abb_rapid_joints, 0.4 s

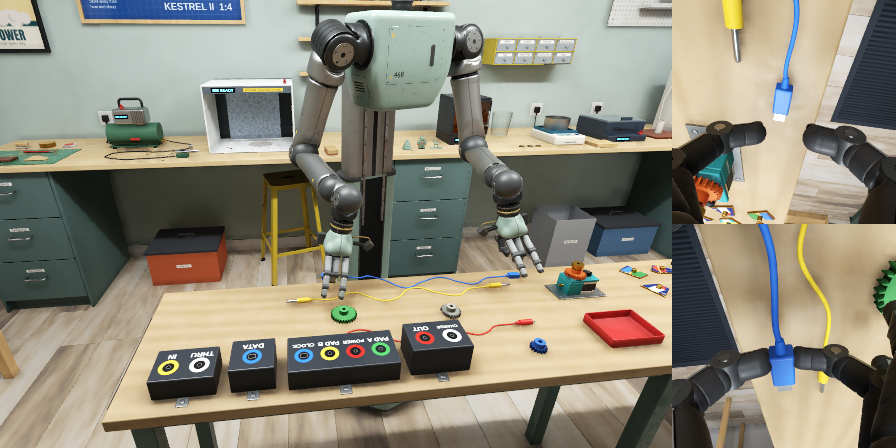R joints -24 9 10 113 -8 -91 23, 321 -385 43, -3 -21 -98, 94 -35 5, 11, tips 0 -17 128, 23 78 145, 0 12 131, -23 78 145. L joints 9 9 -33 92 0 -92 13, 501 119 62, 14 17 -97, -94 33 -8, 25, tips 0 22 129, 23 -103 129, 0 -20 131, -23 -102 129. Torso joints 872. Base. Camera 1125 -784 631, -80 42 -43, 46 89 0
T_ROB_R: MoveAbsJ [-23.5,9.2,10.4,112.9,-8.4,-90.6,23.1], vmax, fine, tool0;
T_ROB_R: g_MoveTo 11.3;
T_ROB_R: Set_thumb [0.0,-16.9,128.1];
T_ROB_R: Set_index [23.0,78.1,145.4];
T_ROB_R: Set_middle [0.0,12.1,130.6];
T_ROB_R: Set_ring [-23.0,77.9,145.1];
T_ROB_L: MoveAbsJ [9.3,9.2,-32.6,91.8,0.2,-92.4,12.5], vmax, fine, tool0;
T_ROB_L: g_MoveTo 24.6;
T_ROB_L: Set_thumb [0.0,22.3,129.1];
T_ROB_L: Set_index [23.0,-102.9,128.7];
T_ROB_L: Set_middle [0.0,-20.0,130.8];
T_ROB_L: Set_ring [-23.0,-102.4,129.1];
Set_torso [871.8];
Set_base [0.0,0.0,0.0];

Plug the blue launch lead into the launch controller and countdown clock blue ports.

T_ROB_R: MoveAbsJ [-23.6,9.2,10.4,112.9,-8.4,-90.6,23.2], vmax, fine, tool0;
T_ROB_R: g_MoveTo 0.0;
T_ROB_R: Set_thumb [0.0,-8.7,123.4];
T_ROB_R: Set_index [23.0,78.0,145.5];
T_ROB_R: Set_middle [0.0,-2.1,121.9];
T_ROB_R: Set_ring [-23.0,77.7,145.2];
T_ROB_L: MoveAbsJ [9.7,8.6,-33.0,90.0,0.1,-91.7,12.6], vmax, fine, tool0;
T_ROB_L: g_MoveTo 24.7;
T_ROB_L: Set_thumb [0.0,22.2,129.2];
T_ROB_L: Set_index [23.0,-102.3,129.0];
T_ROB_L: Set_middle [0.0,-20.3,130.9];
T_ROB_L: Set_ring [-23.0,-102.5,129.1];
